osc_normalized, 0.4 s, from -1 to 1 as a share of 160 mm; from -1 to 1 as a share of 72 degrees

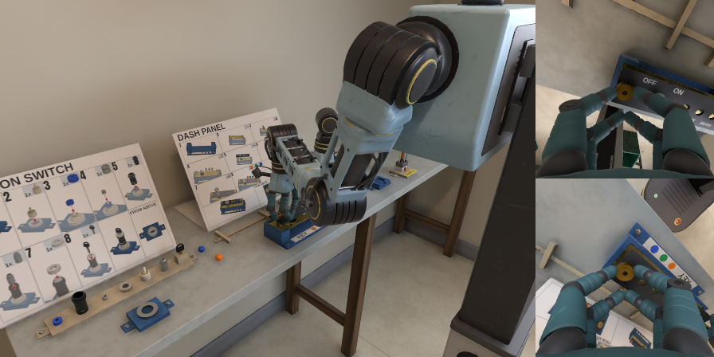R 448 -137 905, 5 4 -100, -64 77 0, 18, tips 18 -16 130, 19 18 130, -19 6 126, -19 -7 126. L 422 43 905, -6 -2 -100, 31 -95 0, 18, tips 18 17 130, 19 -17 130, -19 -7 127, -19 7 126. Base. Camera -182 717 1454, 63 -64 -44, -71 -71 1

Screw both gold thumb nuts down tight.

[0.012, -0.084, 0.001, 0.002, 0.002, -0.657, 0.94, 0.000, 0.000, 0.000, 0.000, -0.006, 0.000, 0.000, 0.000, 0.000, 0.000, 0.000, 0.000, 0.022, 0.089, -0.001, 0.003, 0.001, -0.660, 0.95, 0.000, 0.000, 0.000, 0.000, 0.000, 0.000, 0.000, 0.000, 0.000, 0.000, 0.000, 0.000, 0.000, 0.000, 0.000]
